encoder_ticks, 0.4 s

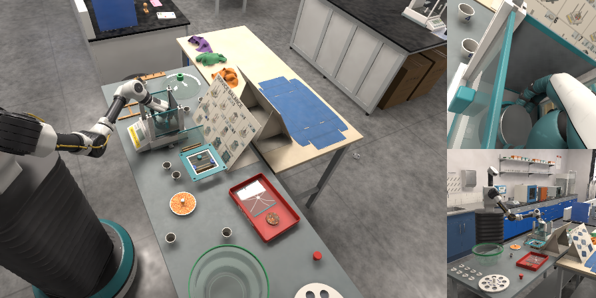R joints 33 3 68 -31 -85 64, 566 -349 116, 0 0 -100, 39 -92 0, 50, tips 15 11 124, 23 76 125, 6 77 125, -10 43 56, -22 42 51. Torso joints 443. Base. Camera -390 -821 1123, 64 10 -76, 22 -97 6
2421,2081,2819,1692,1086,2781,50,15,11,124,23,76,125,6,77,125,-10,43,56,-22,42,51,443,0,0,2048

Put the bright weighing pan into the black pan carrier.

2421,2080,2813,1690,1092,2785,35,16,32,121,23,66,124,7,66,122,-10,43,55,-21,41,52,443,0,0,2048
